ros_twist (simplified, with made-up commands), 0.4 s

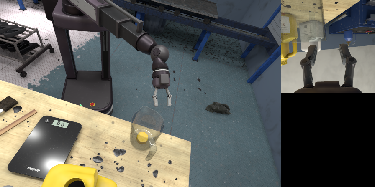R 785 395 162, 84 1 -54, -1 100 0, 40. Camera 1121 190 629, -63 20 -75, 14 98 15

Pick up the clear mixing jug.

twist: {linear: {x: 0.111, y: -0.013, z: -0.003}, angular: {x: 0.01, y: 0.02, z: -0.01}}
gripper: {position: 0.040}
